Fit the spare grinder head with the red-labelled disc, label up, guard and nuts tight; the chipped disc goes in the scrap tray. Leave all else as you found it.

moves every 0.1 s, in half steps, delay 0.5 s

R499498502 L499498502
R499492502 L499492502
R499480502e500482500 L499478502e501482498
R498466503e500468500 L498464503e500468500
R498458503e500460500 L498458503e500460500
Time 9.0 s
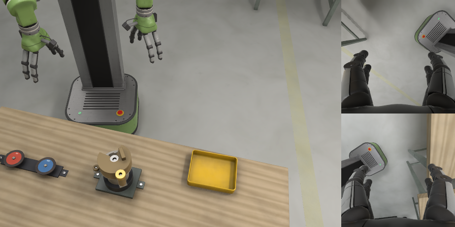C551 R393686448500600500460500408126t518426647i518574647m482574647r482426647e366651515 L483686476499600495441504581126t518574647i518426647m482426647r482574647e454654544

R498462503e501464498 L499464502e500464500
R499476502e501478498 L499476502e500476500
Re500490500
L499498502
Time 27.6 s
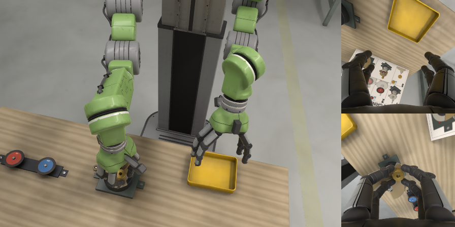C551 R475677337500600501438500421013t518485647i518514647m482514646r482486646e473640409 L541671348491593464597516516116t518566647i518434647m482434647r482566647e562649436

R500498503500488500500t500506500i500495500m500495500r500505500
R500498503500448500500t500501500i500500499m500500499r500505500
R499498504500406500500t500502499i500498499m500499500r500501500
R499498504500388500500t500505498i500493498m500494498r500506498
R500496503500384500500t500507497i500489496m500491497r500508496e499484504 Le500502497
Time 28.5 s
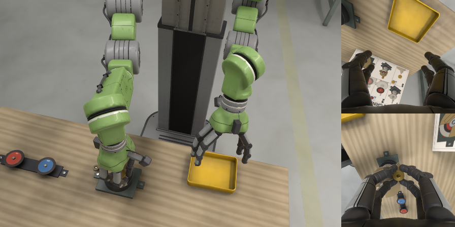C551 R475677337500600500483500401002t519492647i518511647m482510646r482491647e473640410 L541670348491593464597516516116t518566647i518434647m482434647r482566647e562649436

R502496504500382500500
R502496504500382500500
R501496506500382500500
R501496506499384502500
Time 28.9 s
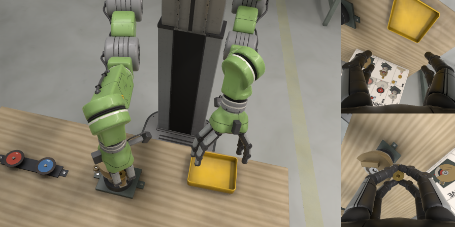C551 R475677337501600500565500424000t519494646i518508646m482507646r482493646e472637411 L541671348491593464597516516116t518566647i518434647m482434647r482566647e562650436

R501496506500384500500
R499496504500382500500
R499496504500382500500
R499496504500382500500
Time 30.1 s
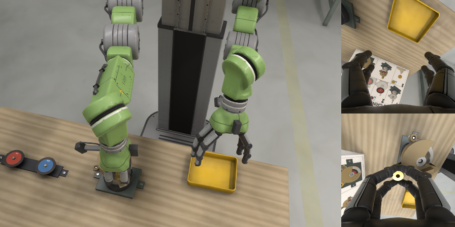C551 R475677337500600500478500598000t519494646i518507646m482506646r482492646e473628413 L541671348491593464597516516116t518566647i518434647m482434647r482566647e562650436

R499496504498382499500e499492502
R501496506500390500500
R502496504500432500500
R500496503500476500500
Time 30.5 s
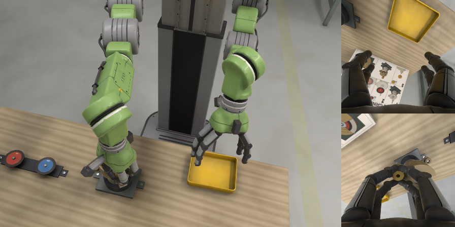C551 R475677337500600501411499546000t519494646i518507646m482506646r482493646e473623413 L541670348491593464597516516116t518566647i518434647m482434647r482566647e562650436

R499496504
Rt499503498i500493497m500496498r500505498
Rt499502499i500495498m500497499r500503499
R499496504500502500500t499500499i500498498m500500499r500501499
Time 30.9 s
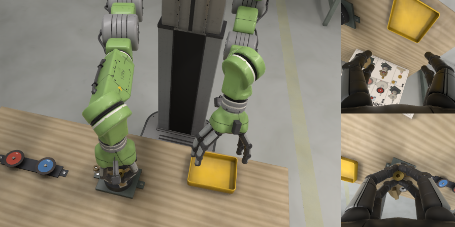C551 R475677337500600500406500467000t519494646i518508647m482506646r482493646e473621414 L541671348491593464597516516116t518566647i518434647m482434647r482566647e562650436

R499496504500504500500t499495500i500503499m500504500r500497500
R500496503500506500500t499492501i500506500m500507501r500494501
R500496503500514500500t499492501i500506501m500507501r500493501
R499498504500552500500t500495501i500505501m500506501r500494501
R499500504500592500500t500499500m500502500r500497500
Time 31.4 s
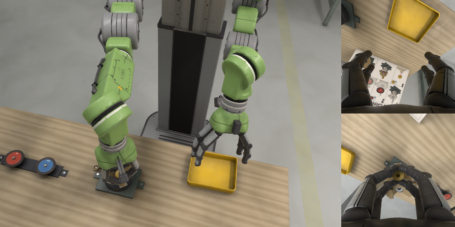C551 R475677337500600500407500463000t519494646i518508647m482507646r482493646e473621414 L541671348491593464597516516116t518566647i518434647m482434647r482566647e562650436

R499500502500612500500i500501500r500499500
R499500502500618500500
R500498503500618500500r500501500
R500498503500616500500
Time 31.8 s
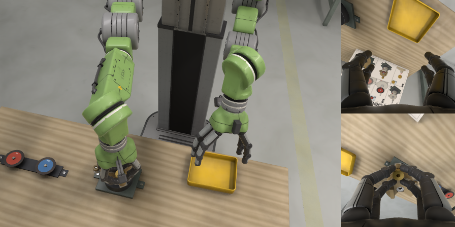C551 R475677337500600500404500473011t518486647i518513647m482513646r482487647e473622414 L541670348491593464597516516116t518566647i518434647m482434647r482566647e562650436

R500498503500616500500
R499500504500618500500
R499498504500618500500
R499498502500616500500
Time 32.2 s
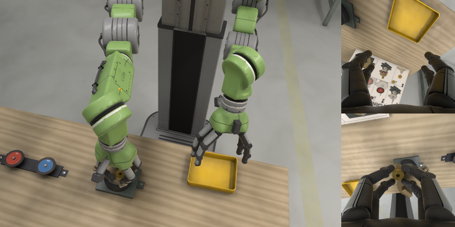C551 R475677337500600500415500553013t518486647i518515647m482515646r482485647e473626413 L541671348491593464597516516116t518566647i518434647m482434647r482566647e562650436

R499498502500616500500
R500500503502618501500
R500498503502618501500
R500498503500618500500
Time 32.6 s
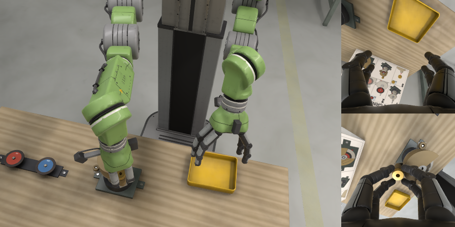C551 R475677337500600500487500599013t518486647i518515647m482515646r482486647e472630412 L541670348491593464597516516116t518566647i518434647m482434647r482566647e562650436

R499498504500616500500
R499498504500616500500
R499498502500618500500
R499500502500618500500
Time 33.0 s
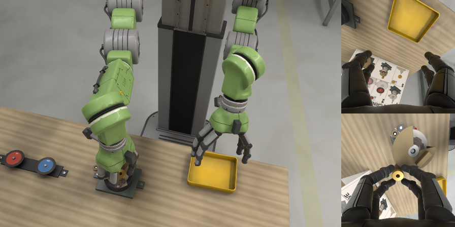C551 R475677337500600501568500573013t518486647i518515647m482515646r482486647e473633411 L541670348491593464597516516116t518566647i518434647m482434647r482566647e562650436

R500498503500616500500
R499498504500616500500
R500496503500618500500
R499498504500618500500
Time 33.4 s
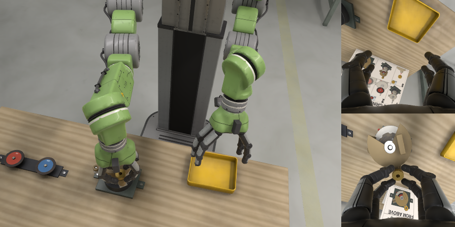C551 R475677337500600500599500483013t518486647i518515647m482515646r482486647e473637411 L541670348491593464597516516116t518566647i518434647m482434647r482566647e562650436

R499498504500616500500
R499498504500616500500
R500498503499618502500
R500498503499610502500
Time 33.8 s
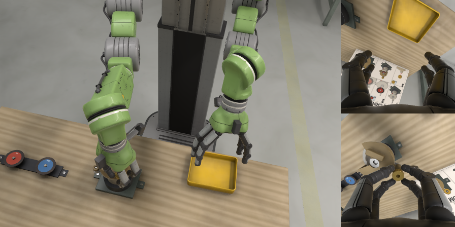C551 R475677337500600500550500413013t518486647i518515647m482515646r482486647e473639410 L541670348491593464597516516116t518566647i518434647m482434647r482566647e562650436

R500496503498568499500
R499498504498524499500
R498498503500504500500
hold
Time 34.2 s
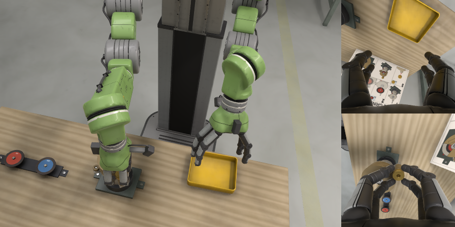C551 R475677337500600500476500403013t518486647i518515647m482515646r482486647e473640410 L541670348491593464597516516116t518566647i518434647m482434647r482566647e562650436

hold
R499498504500498500500t500503500i500497500m500498500r500503500
R499498504500496500500t500505500i500495500m500495500r500505500
R499498504500494500500t500505500i500495500r500505500
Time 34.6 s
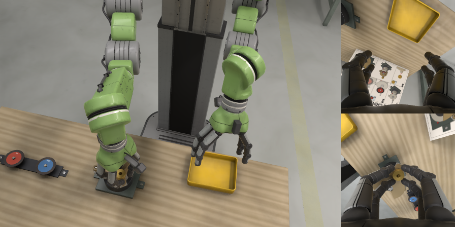C551 R475677337500600500438500421013t518486647i518515647m482515646r482486647e473641410 L541670348491593464597516516116t518566647i518434647m482434647r482566647e562650436

R500498503500486500500t500505500i500494500m500495500r500505500
R500498503500448500500t500500499i500499500m500495500r500505500
R499498504500408500500t500502499i500497499m500498499r500502499
R499498504500388500500t500506498i500491496m500493497r500508496
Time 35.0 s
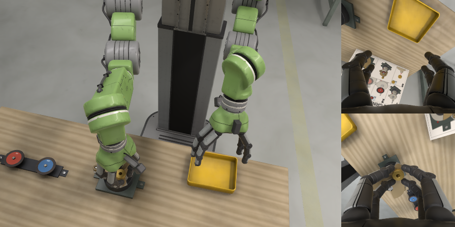C551 R475677337500600500439500421010t518487647i518513647m482514646r482487647e473640409 L541670348491593464597516516116t518566647i518434647m482434647r482566647e562650436

R500498503500382500500t500507498i500490496m500493497r500508496
R500498503500382500500
R500496503500382500500
R501496506500382500500
